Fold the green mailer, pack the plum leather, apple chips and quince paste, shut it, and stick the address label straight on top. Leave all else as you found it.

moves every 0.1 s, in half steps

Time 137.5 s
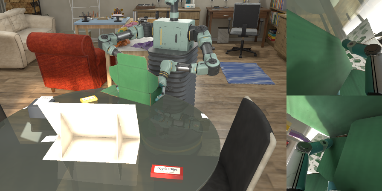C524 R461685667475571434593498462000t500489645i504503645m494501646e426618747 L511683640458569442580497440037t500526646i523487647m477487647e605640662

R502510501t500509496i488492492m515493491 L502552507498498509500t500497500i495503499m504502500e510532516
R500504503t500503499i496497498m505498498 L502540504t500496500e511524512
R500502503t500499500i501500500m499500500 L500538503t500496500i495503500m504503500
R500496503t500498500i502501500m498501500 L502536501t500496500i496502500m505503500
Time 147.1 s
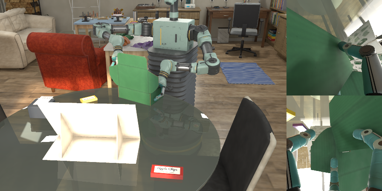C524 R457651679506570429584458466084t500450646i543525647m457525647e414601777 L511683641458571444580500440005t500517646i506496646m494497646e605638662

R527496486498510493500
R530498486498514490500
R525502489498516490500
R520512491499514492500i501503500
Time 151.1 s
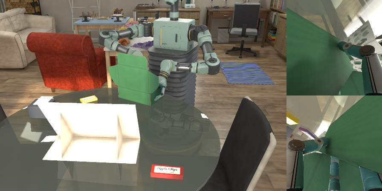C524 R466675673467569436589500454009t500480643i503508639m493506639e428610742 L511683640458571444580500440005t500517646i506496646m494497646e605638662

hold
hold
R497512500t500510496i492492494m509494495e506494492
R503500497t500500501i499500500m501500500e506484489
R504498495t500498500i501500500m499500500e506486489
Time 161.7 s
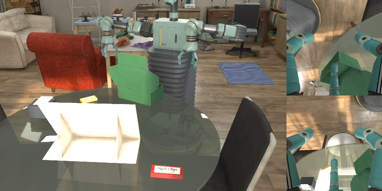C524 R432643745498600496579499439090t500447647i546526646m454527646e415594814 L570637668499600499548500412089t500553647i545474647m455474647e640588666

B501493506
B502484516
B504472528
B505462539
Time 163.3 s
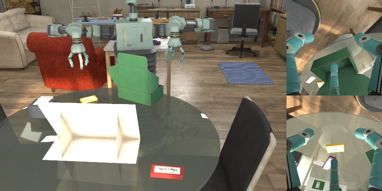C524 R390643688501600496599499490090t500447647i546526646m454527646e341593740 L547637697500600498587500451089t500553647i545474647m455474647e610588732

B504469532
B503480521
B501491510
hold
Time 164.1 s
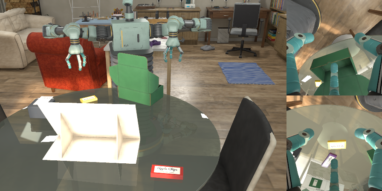C524 R389643682501600496600499495090t500447647i546526646m454527646e335594729 L546637700499600498590500456089t500553647i545474647m455474647e604588738

hold
hold
hold
R519506461500498500500
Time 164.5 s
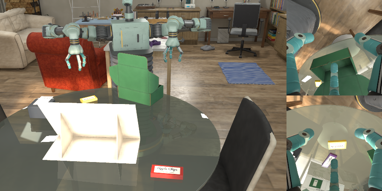C524 R388643682501600496600499495090t500447647i546526646m454527646e335594729 L545637700499600498590500456089t500553647i545474647m455474647e604588738

R533516419
R548526382502496501500
R554530371502496501500
R556530370502494501500
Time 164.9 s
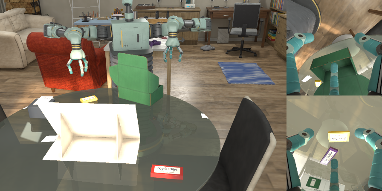C524 R396647664500600498600500497090t500447647i546526646m454527646e342589716 L545637699499600498590500456089t500553647i545474647m455474647e604588738

R554528371
R553528373500496500500
R554528371500496500500
R554528371500496500500
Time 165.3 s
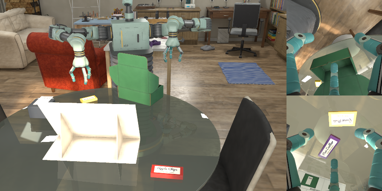C524 R404652643500600499600500500090t500447647i546526646m454527646e356589699 L545637700500600498590500456089t500553647i545474647m455474647e604588738

R553528370500494500500e613518407
R554530371e622524412
R551532376499496502500
R543548398499496502500
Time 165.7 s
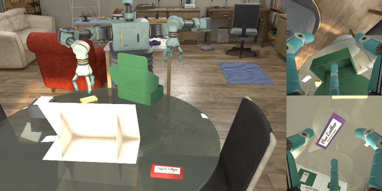C524 R413658622500600500600500502090t500447647i546526646m454527646e375592684 L545637700499600498590500456089t500553647i545474647m455474647e604588738

R531564427
R517578460
R507580482
R501558496
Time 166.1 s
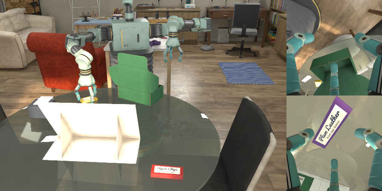C524 R416669614499600501600501503090t500447647i546526646m454527646e387601678 L546637700499600498590500456089t500553647i545474647m455474647e604588739

hold
hold
hold
hold
R495516503500504500500
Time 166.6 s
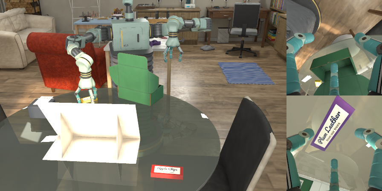C524 R416673614499600500600501503090t500447647i546526646m454527646e387603678 L546637700499600498590500456089t500553647i545474647m455474647e604588739

R492534504500508500500
R492548504
R495546503500506500500
R497538503
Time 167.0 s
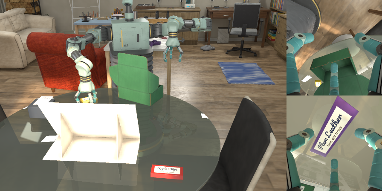C524 R415678614499600500600501500090t500447647i546526646m454527646e387607678 L546637700499600498590500456089t500553647i545474647m455474647e604588739

R500534503
R500530503
R499528502
hold
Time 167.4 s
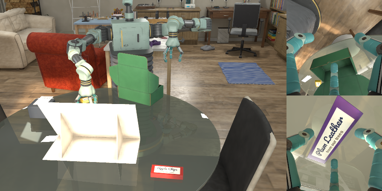C524 R415685614499600500600501499090t500447647i546526646m454527646e388610678 L546637700499600498590500456089t500553647i545474647m455474647e604588739

R500508503
hold
Rt500504500i496498500m504498500
Rt500505500i495497500m505497500
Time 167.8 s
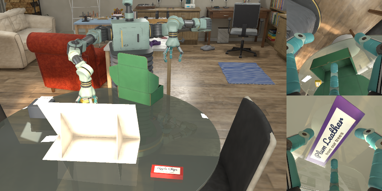C524 R415687614499600500600501499089t500448647i546526646m454527646e388611678 L546637700499600498590500456089t500553647i545474647m455474647e604588739

Rt500505500
Rt500505500i496497500m504497500
Rt500505500i496498500m504497500
Rt500505500i496498500m504497500
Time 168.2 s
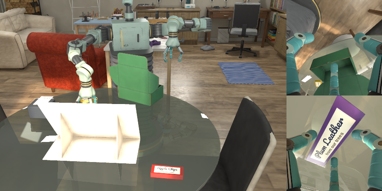C524 R415687614499600500600501499077t500454647i540523646m460523646e388611678 L546637700499600498590500456089t500553647i545474647m455474647e604588739

Rt500505500i496498500m504498500
Rt500505500i496498500m504498500
Rt500501500i496498500m504498500
Rt500499500i496497500m500500501
Rt500499500i496497500m499500500
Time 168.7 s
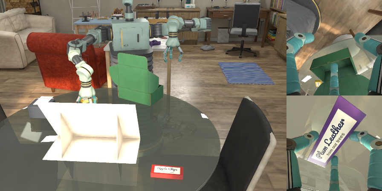C524 R415687614499600500600501499069t500457647i535521647m463521647e388611678 L546637700499600498590500456089t500553647i545474647m455474647e604588739

Ri496497500
Rt500501500i500499500m501499500
Rt500506499i496497499m507496499
Rt500510498i491494498m512493498
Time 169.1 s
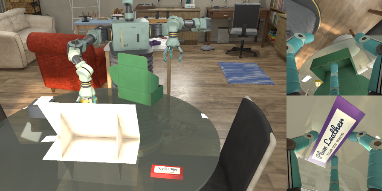C524 R415687614499600500600501499065t500457647i533520646m465521647e388611678 L546637700499600498590500456089t500553647i545474647m455474647e604588739

Rt500512498i488492497m513492497
Rt500511498m509493498
Rt500514497i491491497m507492498
Ri493491497m505492498
Rt500513497i494490497
hold
Ri495490497m504491498
hold
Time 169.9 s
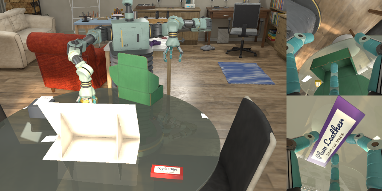C524 R415687614499600500600501499057t500458647i528518646m471519646e388611678 L546637700499600498590500456089t500553647i545474647m455474647e604588739

R499484502i496489497m503491498
R499460502e504476498
R499426502e498456499
R500392503i497490498m502491498e497440500
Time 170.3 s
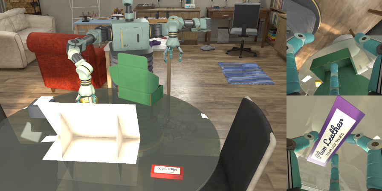C524 R415682614499600500600501499057t500457647i528518645m471518646e388608678 L545637700499600498590500456089t500553647i545474647m455474647e604588739

R498368509500498500500e492426506
R497356516500496500500
R488368537500486500500
R478386565500474500500
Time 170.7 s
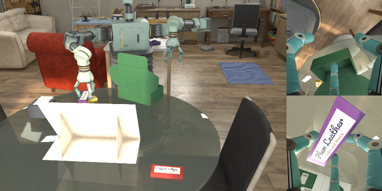C524 R415664615499600500600501500057t500457647i528518645m471518645e384595680 L546638700499600498590500456089t500553647i545474647m455474647e604588739

R467414590500462500500i498490499m501491499
R458444608500454500500
R456464614503450500500
R456476616503448500500
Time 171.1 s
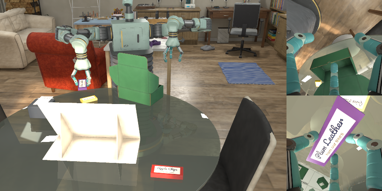C524 R410650629500600499598501521057t500457647i528518646m471517646e368589690 L545637700499600498590500456089t500553647i545474647m455474647e604588739

R459478616503448500500
R457478618500450500500
R459478619500450500500
R457476618502450501500
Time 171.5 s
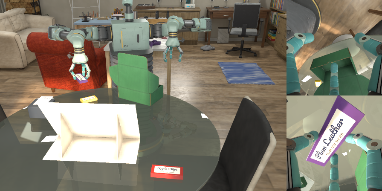C524 R402646650500600499586501551057t500457647i528518646m470517646e353590702 L545637700499600498590500456089t500553647i545474647m455474647e604588739

R457476618503448500500
R459476616503448500500
R457478618503450500500
R459478616502450501500
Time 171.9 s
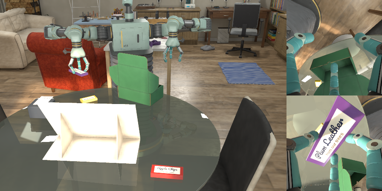C524 R394643669500600499568501573057t500457647i528518646m470517646e342592716 L545637700499600498590500456089t500553647i545474647m455474647e604588738

R465480599502458501500
R478486562
hold
hold
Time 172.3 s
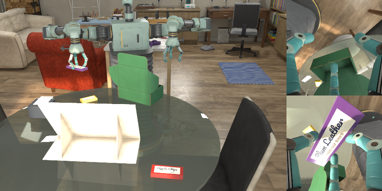C524 R390641681500600499553501585057t500457647i528518646m470517646e337595725 L545637700499600498590500456089t500553647i545474647m455474647e604588738

hold
hold
hold
hold
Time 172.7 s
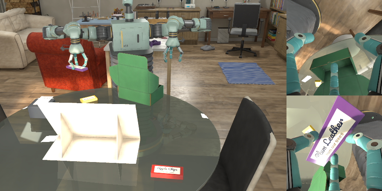C524 R390641681500600500553500585057t500457647i528518646m470517646e337595725 L545637700499600498590500456089t500553647i545474647m455474647e604588738

R502496504
R503496503
hold
hold
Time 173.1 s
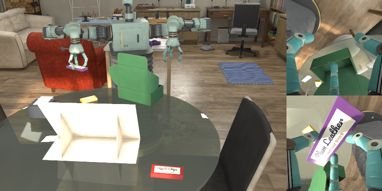C524 R390641681499600500553500585057t500457647i528518646m470517646e337595725 L545637700499600498590500456089t500553647i545474647m455474647e604588738

hold
B499501500
B492505499
B478512497
B464520495
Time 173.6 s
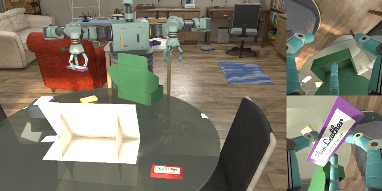C524 R390642683500600501554499584057t500457647i528518646m470517646e338595729 L546638701500600499590500456089t500553647i545474647m455474647e605588742

B455525494
B454526494
B460522495
B474514497
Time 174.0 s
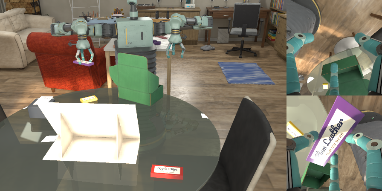C524 R396640704499600499555501584057t500457647i528518646m470517646e344595750 L552637720499600497589500455089t500553647i545474647m455474647e612588758

hold
hold
hold
hold
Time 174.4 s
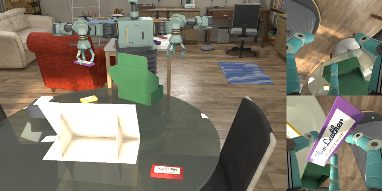C524 R397641706500600500555500583057t500457647i528518646m470517646e345595752 L552638722500600499589500454089t500553647i545474647m455474647e612589760

hold
hold
hold
hold
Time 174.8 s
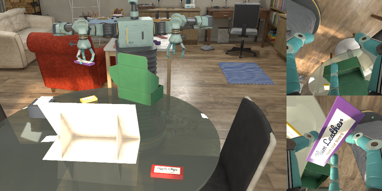C524 R397640708499600500555501583057t500457647i528518646m470517646e344595752 L553637724499600498589500454089t500553647i545474647m455474647e612588761

hold
hold
hold
hold
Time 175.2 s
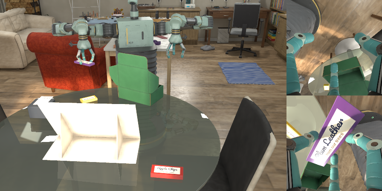C524 R397641707500600500555500583057t500457647i528518646m470517646e344595752 L553637723499600498589500454089t500553647i545474647m455474647e612588760

R541516513
R582536521
R616552526
R627554525
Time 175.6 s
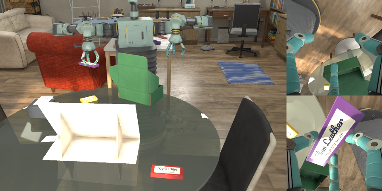C524 R406645710499600500555500583057t500457647i528518646m470517646e348594746 L552637723499600498589500454089t500553647i545474647m455474647e612588760

R629550516
R630544503
R626532482
R623522464500498497500
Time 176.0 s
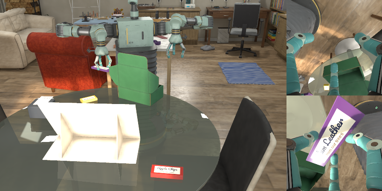C524 R427654711499600500555501583057t500457647i528518646m470517646e360592729 L553637723499600498589500454089t500553647i545474647m455474647e612588760

R617512446
R613504435
R608498428
R605496426
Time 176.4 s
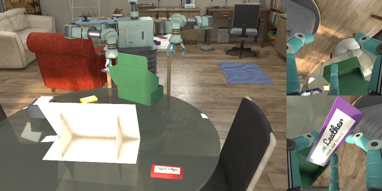C524 R446655701500600501554500584057t500457647i528518646m470517646e378591714 L553637723499600498589500454089t500553647i545474647m455474647e612588760

R605496426
R605498426
R605498426
R604498425
